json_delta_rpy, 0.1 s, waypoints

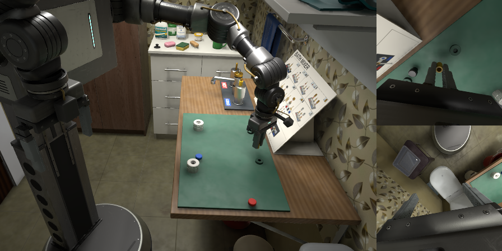R 351 -261 1210, 0 0 -100, 0 100 0, 110. L 640 299 932, 0 0 -100, -40 -92 0, 16. Base. Camera 740 -531 1561, -34 74 -58, 90 44 4

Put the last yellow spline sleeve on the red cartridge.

{"right": {"position": {"x": -0.5, "y": 0.6, "z": 0.3}}, "left": {"position": {"x": -26.7, "y": 31.4, "z": 20.0}, "rotation": {"roll": -0.2, "pitch": -0.1, "yaw": 0.1}, "grip": 0.08}, "base": {"forward": 0.3, "left": 0.0, "turn_left": 0.1}}
